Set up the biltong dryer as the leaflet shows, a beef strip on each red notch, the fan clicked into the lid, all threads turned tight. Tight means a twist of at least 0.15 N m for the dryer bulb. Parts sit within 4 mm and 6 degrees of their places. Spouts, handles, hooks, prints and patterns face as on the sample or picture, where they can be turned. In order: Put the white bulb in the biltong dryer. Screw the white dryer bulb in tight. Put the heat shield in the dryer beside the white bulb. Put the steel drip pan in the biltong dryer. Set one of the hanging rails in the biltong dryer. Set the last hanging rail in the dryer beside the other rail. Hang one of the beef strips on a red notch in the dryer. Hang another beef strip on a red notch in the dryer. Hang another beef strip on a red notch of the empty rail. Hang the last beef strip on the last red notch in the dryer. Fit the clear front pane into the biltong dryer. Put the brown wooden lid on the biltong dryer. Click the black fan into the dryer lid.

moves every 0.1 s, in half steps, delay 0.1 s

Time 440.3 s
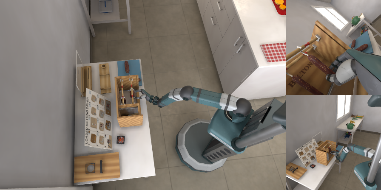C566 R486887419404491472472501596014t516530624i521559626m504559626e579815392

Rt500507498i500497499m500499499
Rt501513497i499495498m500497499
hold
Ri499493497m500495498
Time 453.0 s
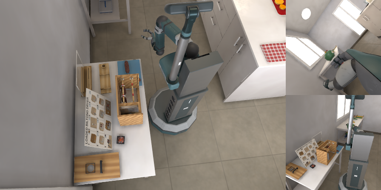C566 R509888585407489536537498593051t515514624i521580625m504580625e543809545

R501498498 B528500479
B520500486
R499498497 B512500491
hold
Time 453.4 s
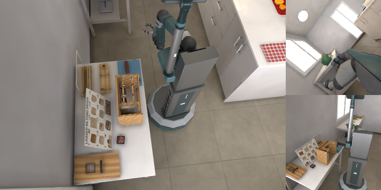C566 R512888597409489541541498591051t515514624i521580625m504580625e544808556

hold
hold
R500500500
hold
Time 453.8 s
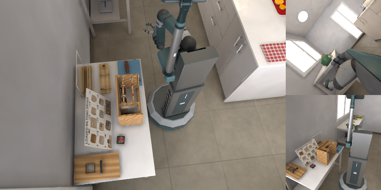C566 R512888597409489541541498591051t515514624i521580625m504580625e544808556

hold
R496498488493498500500
R491498477481494500500
R485498461469492499500
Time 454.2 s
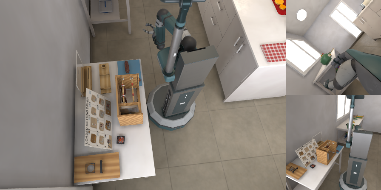C566 R512888596409491540540502592051t515514624i521580625m504580625e544808556

R478496447461490498500
R474496437452490497500
R470496432447490496500
R468496429447490494500
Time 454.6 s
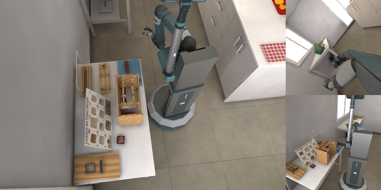C566 R506888582406506533533534588051t515514624i521580625m504580625e537790551

R467494426446492491500
R467494426447494486500
R467494426446494484500
R466494425447496482500
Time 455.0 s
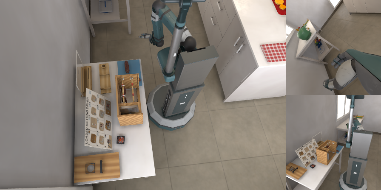C566 R500887566406525523534563570051t515514624i521580625m504580625e531770540

R464494424449498479500
R464494424450498474500
R462494423452500471500
R464494421455500466500
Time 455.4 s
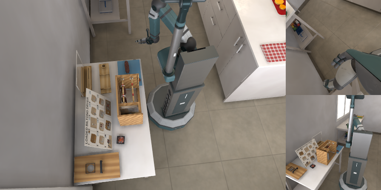C566 R493887549413548510547577543051t515514624i521580625m504580625e530753526

R459494420458502462500
R457494419462502460500
R457494419465502455500
R456494418470504451500
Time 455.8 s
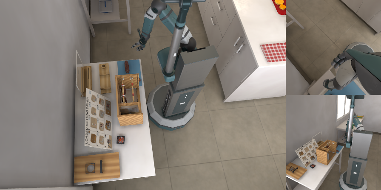C566 R487887534427569496566571523051t515514624i521580625m504580625e529746515

R456494418475504450500
R456496418481502449500
R455496420485502447500
R455498423492502447500
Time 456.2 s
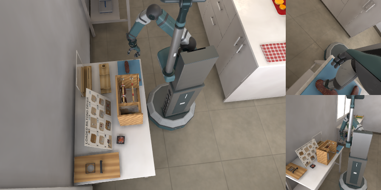C566 R479886513461591484591540509051t515514624i521580625m504580625e518752502

R457500426496502447500
R464502438499502454500
R470502451503500463500
R479502467502500475500
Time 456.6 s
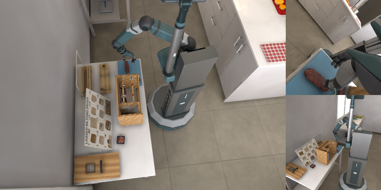C566 R473886500491598484599510507051t515514624i521580625m504580625e509763494

R489500481503500485500
R496500492
hold
hold
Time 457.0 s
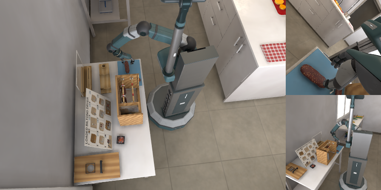C566 R471886496501599486600500507051t515514624i521580625m504580625e505771490

hold
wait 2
R501502503
hold
hold
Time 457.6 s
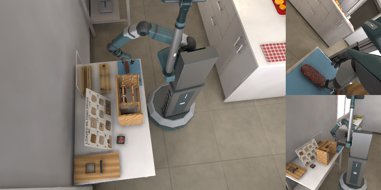C566 R471887497501599485600500507051t515514624i521580625m504580625e505771491

hold
R492514504497498498500
R486530510494496498500
R490550508
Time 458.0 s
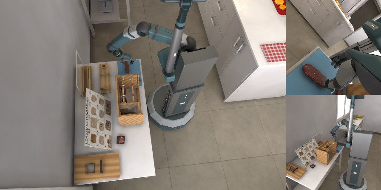C566 R470889497502599484600500508051t515514624i521580625m504580625e505773491

R497562501
R501560496
R501548496
R501534498500500500500
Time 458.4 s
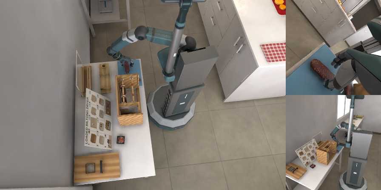C566 R469901497502599483600499509051t515514624i521580625m504580625e502784492

R500524500
R500514500
hold
hold
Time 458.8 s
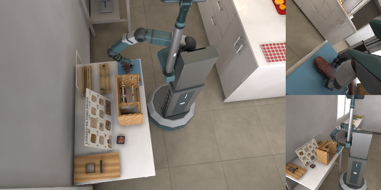C566 R469905497503599483600499509051t515514624i521580625m504580625e501789492

hold
Ri500500501
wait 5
Rt500505500i500495500m500495500
hold
Ri500495500m500495500
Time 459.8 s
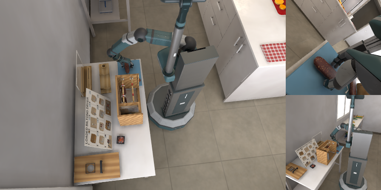C566 R469905497503599483600499509047t515516624i521579626m504578625e501789492

Rt500504501i500494500m500495500
Rt500503500m500495500
Rt500504500i500494499m500495500
Rt500505500i500493500m500495500
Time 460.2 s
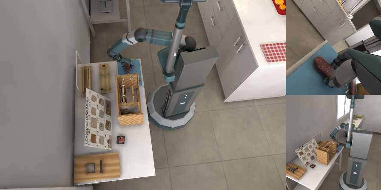C566 R470905497503599483600499509039t515520625i521577626m504572625e501789492

Rt500499500m499500500
Rt500499500i500495500m500501500
Ri500493499
Ri500492500
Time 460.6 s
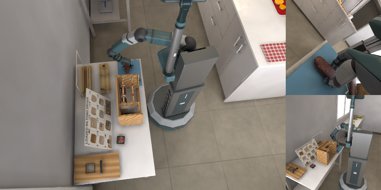C566 R470905497503599483600499509037t515520625i521572626m504572626e501789492

Ri501493500
Rt500504499i500497499m500498499
Rt501510499i500495498m500496499
R499504502t501515497i500493497m500495498
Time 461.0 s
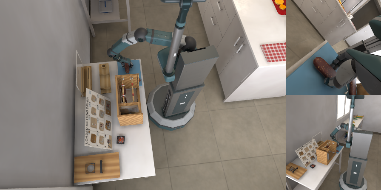C566 R470905497503599483600499509035t515520624i521570626m504571625e501789492

Ri500491498
Rt501513497i500490498m500495499
hold
Ri500491498
hold
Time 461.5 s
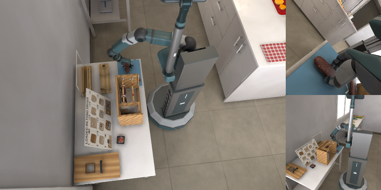C566 R470905497503599483600499509032t515523624i521569625m504570625e501789492

hold
R499488502
R499472502
R500450500t500510498i500492498m500496499
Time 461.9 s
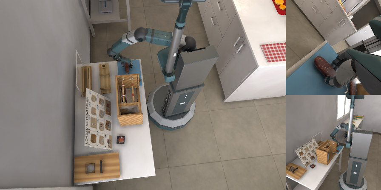C566 R469902497502599483600499509032t515523624i521569625m504570625e501786492

R501436498t500508499i500494499m500497499
R500442500t500510499i500493499
R500458500t501511498i499492498m500496499
R502478501t501513497i499491498
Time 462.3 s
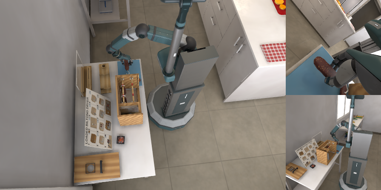C566 R469891497502599483600500509032t515522625i521569625m504570625e504777491

hold
R500500500
hold
R502498501499498502500
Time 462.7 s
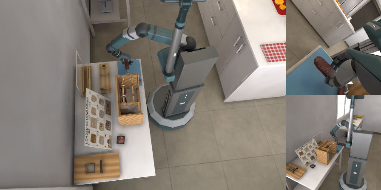C566 R469890497502599483600499509032t515522624i521569625m504570625e504776491

R506492506494494506500
R510482514491490511500
R518468524485484516500
R522456532480476523500
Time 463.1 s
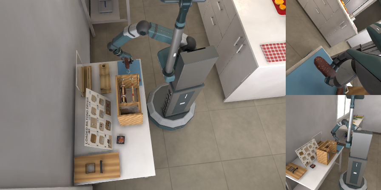C566 R471886500496597476598508517032t515522624i521569625m504570625e507769494

R530446539477470531500
R532440543478464533500
R534438544481460536500
R534438544486458536500
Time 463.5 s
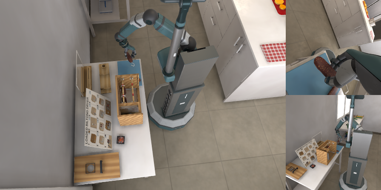C566 R476876507484590460589531535032t515522624i521569625m504570625e516754499

R532436543489456536500
R531436540494454534500
R530436541500452533500
R530434541503452531500
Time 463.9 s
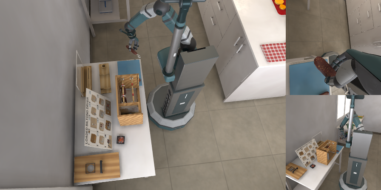C566 R483862516476582448561555557032t515522624i521569625m504570625e532737502

R530434541507452529500
R530436541511452527500
R530436541517450525500
R528436540521450523500
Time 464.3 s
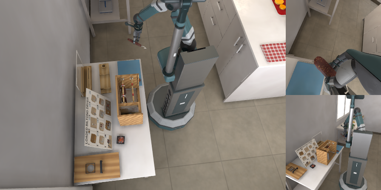C566 R490846527479581445519559579032t515522624i521569625m504570625e553724500

R528436540523452520500
R528436540525452517500
R528436538529452514500
R527440535530454513500
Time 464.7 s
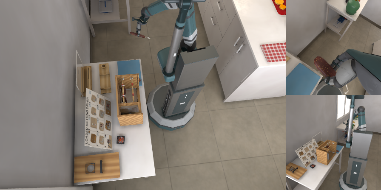C566 R497833535486588454482543588032t515522624i521569625m504570625e568718494

R525448531528462509500
R520458525524468504500
R514470519518478502500
R508482513511486502500
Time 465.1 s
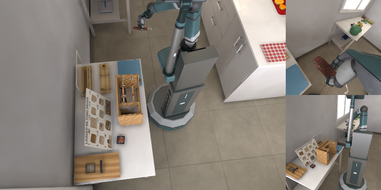C566 R501824541491594467460527588032t515522624i521569625m504570625e575717489

R504490505506494502500
hold
hold
hold
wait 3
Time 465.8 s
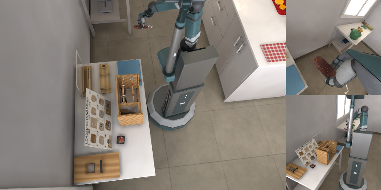C566 R501822542491595470456523587032t515522624i521569625m504570625e578716487

hold
B498500502
B493500509
B485500520
B477499532
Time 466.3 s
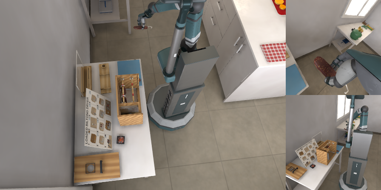C566 R501823539491595470455524586032t515522624i521569625m504570625e578716486

R501498496 B469499543
B463498551
B457498558
R502498497 B451497565
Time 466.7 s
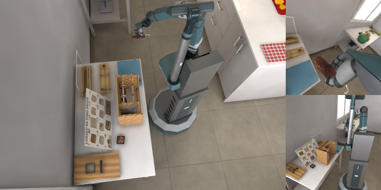C566 R496822509496595469442523578032t515522624i521569625m504570625e580716468

B446496571
Rm500495498 B443496576
B441496578
B439495580
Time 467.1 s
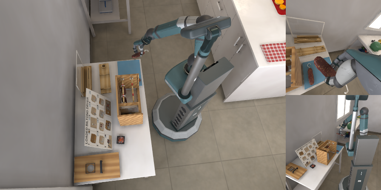C566 R498822465503595469426523563032t515522624i521569625m504569625e589716443

R500500500500498500500 B439495581
B439495579
R502498501500500500500 B441495576
B444496573
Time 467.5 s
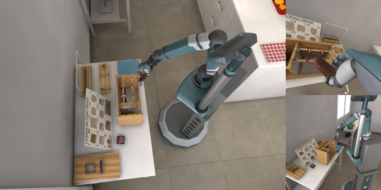C566 R508822424510595471414523546031t515522624i521569625m504569625e600716426

B448496567
B453496562
B458497555
R500500500 B465498543
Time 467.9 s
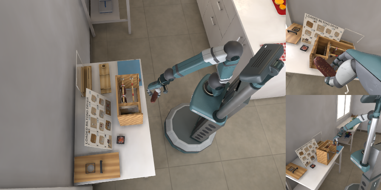C566 R527822388516595473407523528031t515522624i521569625m504569625e617716407

B472498535
B479498527
R499500502 B487499516
R498500503 B494499506
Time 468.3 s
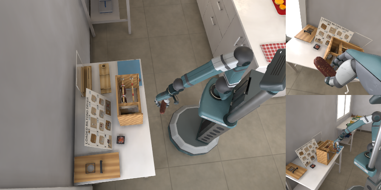C566 R539822372518595475404523518031t515522624i521569625m504569625e629716399

hold
hold
hold
hold
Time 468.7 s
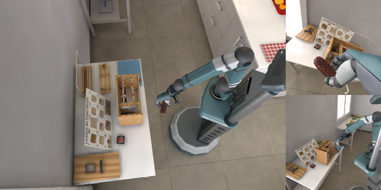C566 R539822372518595475404523518031t515522624i521569625m504569625e629716398

hold
hold
hold
R497506508502494504500 B500500500
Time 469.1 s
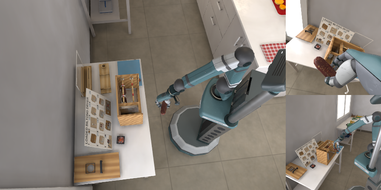C566 R539822371519595475404523518031t515522624i521569625m504569625e629716398

R493516514507486512500
R488530526512478518500
R485540533518470524500
R481548540523466530500
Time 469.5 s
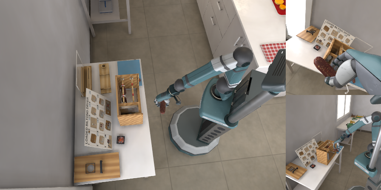C566 R536828377510598486401511504031t515522624i521569625m504569625e626717398

R480550542527464532500
R480554544532464531500
R480554544535464530500
R479554546538466533500
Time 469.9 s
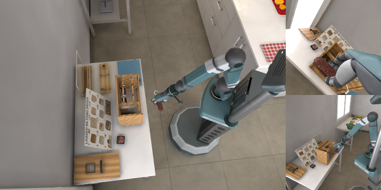C566 R531840386488599508403490477032t515522624i521569625m504569625e616719398

R482554546540468531500
R482556546542472530500
R480556544542474530500t499511498i500493498m501497499
R481556543545476530500t500512498i500492498m501496499
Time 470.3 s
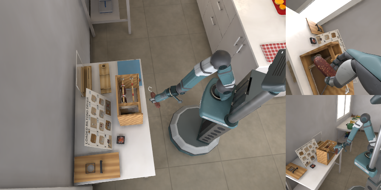C566 R527850395465589529413481455032t515522624i521569625m504569625e603723398

R481556543548478529500
R479556543549480527500t500513497
R479556543550484526500
R479556543550486526500
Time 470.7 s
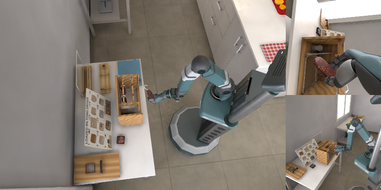C566 R522861405443566549425484435032t514522624i521568625m505569625e581738400

R480556544553488525500
R480556544554490524500
R479558543554494524500
R479558543554496524500t502513498
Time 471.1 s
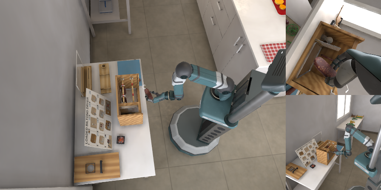C566 R516872415429533563433498426032t514522624i521568625m505569625e563760404

R479556543555498522500
R481550540550502519500
R484544535543502514500
R489532524532502509500
